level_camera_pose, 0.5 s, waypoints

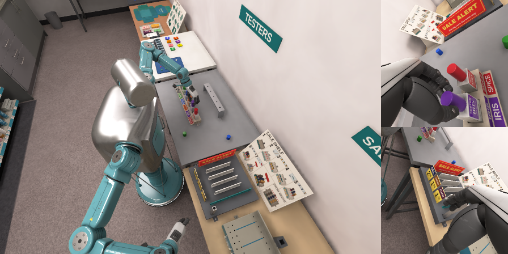R -73 926 54, 0 100 0, 54 0 84, 96, tips 15 -12 123, 24 105 124, 4 106 125. L 1 984 895, 2 100 0, -73 1 68, 23, tips 15 -25 124, 24 -64 125, 5 -63 125. Base. Camera 1114, -2 83 56, 100 2 0
R482732264500600500554500584096t500500500i500500500m500500500 L500746474502600500427501568023t500500500i500500500m500500500 B500500500

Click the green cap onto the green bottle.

Ri499500500 L519737468501600500444501583054t500513500i500483500m501481500
